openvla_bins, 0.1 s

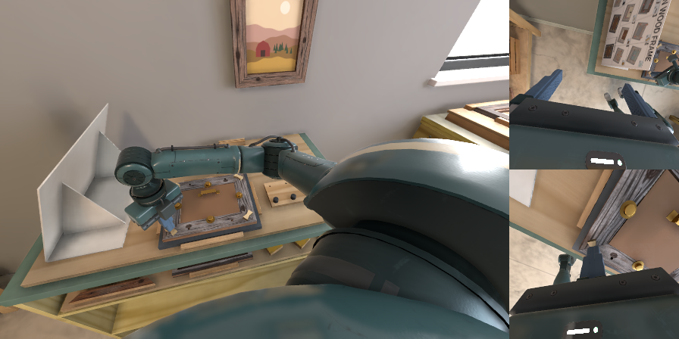R -228 149 510, 0 74 67, 53 -57 63, 0. L -580 -12 175, -7 47 88, 98 -13 15, 110. Base. Head -45 42. Camera 522, 0 -74 -67

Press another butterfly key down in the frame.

128 128 128 128 128 128 0 128 128 128 128 128 128 255 128 128 128 128 128
